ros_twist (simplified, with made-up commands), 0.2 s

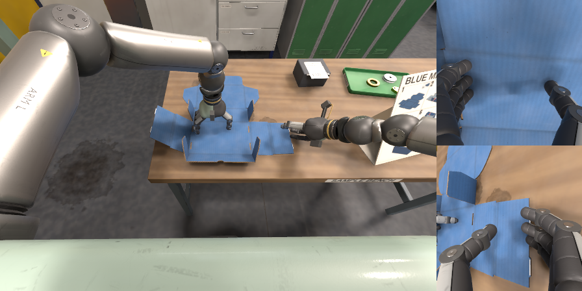R 549 -274 43, 55 48 -68, 7 -84 -54, 34, tips 0 -27 145, 23 24 147, 0 25 147, -23 31 147. L 580 12 19, 1 0 -100, -2 -100 0, 102, tips 0 60 145, 23 -58 146, 0 -59 146, -23 -60 146. Base. Head -1 58. Camera 119 -4 610, 53 0 -85, -1 -100 0

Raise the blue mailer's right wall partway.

right_twist: {linear: {x: 0.026, y: 0.007, z: 0.018}, angular: {x: 0.20, y: 0.50, z: -0.41}}
right_gripper: {position: 0.034}
right_thumb: {thumb_x: 0.000, thumb_y: 0.000, thumb_z: 0.000}
right_index: {index_x: 0.000, index_y: 0.000, index_z: 0.000}
right_middle: {middle_x: 0.000, middle_y: 0.000, middle_z: 0.000}
right_ring: {ring_x: 0.000, ring_y: -0.007, ring_z: -0.001}
left_twist: {linear: {x: 0.000, y: 0.000, z: 0.000}, angular: {x: 0.00, y: 0.00, z: 0.00}}
left_gripper: {position: 0.098}
left_thumb: {thumb_x: 0.000, thumb_y: 0.000, thumb_z: 0.000}
left_index: {index_x: 0.000, index_y: 0.000, index_z: 0.000}
left_middle: {middle_x: 0.000, middle_y: 0.000, middle_z: 0.000}
left_ring: {ring_x: 0.000, ring_y: 0.000, ring_z: 0.000}
cmd_vel: {linear: {x: 0.000, y: 0.000}, angular: {z: 0.00}}
head: {pan: 0.00, tilt: 0.00}
